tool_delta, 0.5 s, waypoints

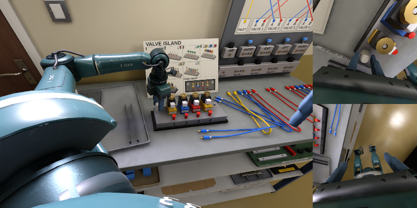R 264 149 101, 0 100 0, 70 0 -72, 110. L 8 381 447, 0 100 0, 48 0 -88, 33. Base. Head 46 40. Camera 1355, 0 64 77, 100 0 0

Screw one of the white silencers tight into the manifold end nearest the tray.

L500500499500500380500 B500500500 E499500
